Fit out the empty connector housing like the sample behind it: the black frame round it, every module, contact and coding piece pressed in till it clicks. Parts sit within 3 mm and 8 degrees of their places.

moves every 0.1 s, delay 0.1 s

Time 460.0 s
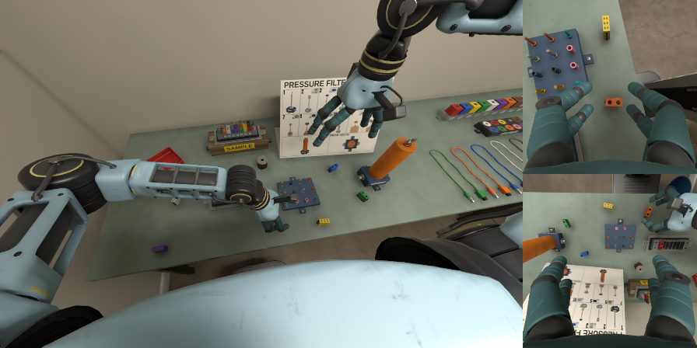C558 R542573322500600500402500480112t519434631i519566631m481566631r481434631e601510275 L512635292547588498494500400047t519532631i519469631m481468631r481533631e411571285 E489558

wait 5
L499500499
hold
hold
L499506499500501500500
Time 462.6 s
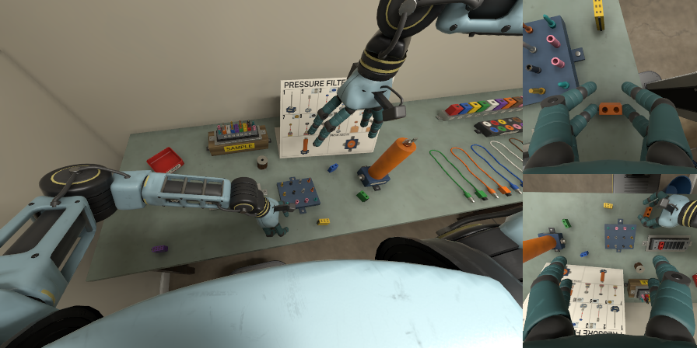C558 R542573322500600500402500480112t519434631i519566631m481566631r481434631e601510275 L512645291548588497492500400032t519523631i519475631m481475632r481525632e412576283 E489558

Lt500487495i500518494m500522492r500478492
L499493499t500505501i500498501m500502500r500498500
L499481499m500502500r500498500
L491468503500499500500i500490504m500503500r500497500
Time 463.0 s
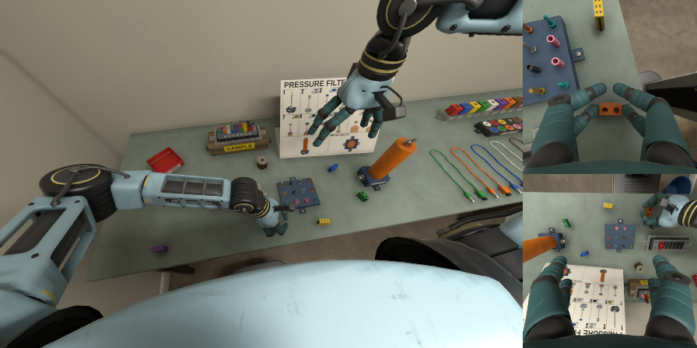C558 R542573322500600500402500480112t519434631i519566631m481566631r481434631e601510275 L512644291548588496492500400008t519512628i519488627m481476631r481524631e412576283 E489558

L477459511500497500500
L460461519500495500500m500505500
L447472526500493500500m500506499r500495499
L439484530500491500500r500494499
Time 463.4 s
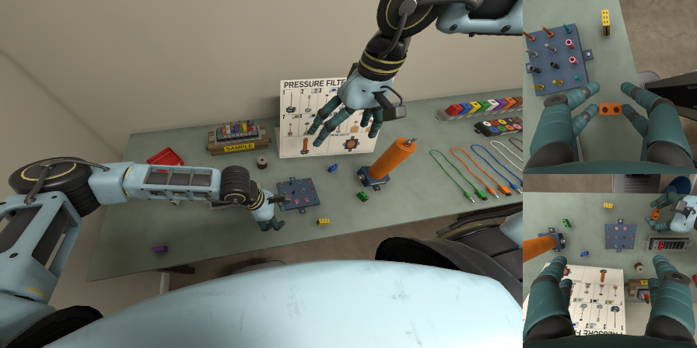C558 R542573322500600500402500480112t519434631i519566631m481566631r481434631e601510275 L504632295548588498496500400028t519522631i519478631m481475632r481525632e402568281 E489558

L435493532500490500500m500506499
L433497533500489500500m500507499r500493499
L433499534500489500500m500507498r500493498
L436499532500490500500m500508498r500492498
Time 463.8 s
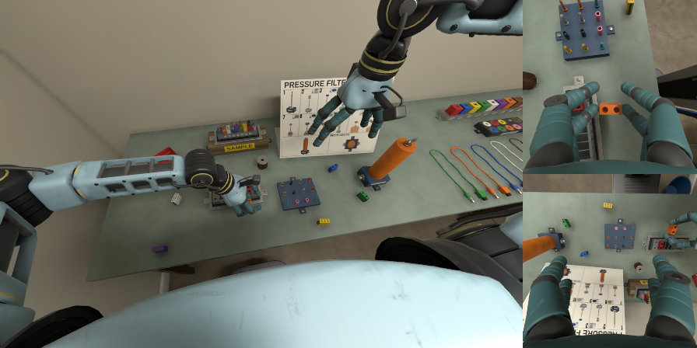C558 R542573322500600500402500480112t519434631i519566631m481566631r481434631e602510275 L484629306548588504507500400028t519522631i519478631m481476632r481525632e388564271 E489558

L443500529500492500500
L454501523500494500500r500491498
L467503516500496501500m500509498
L479503509m500509497r500490497
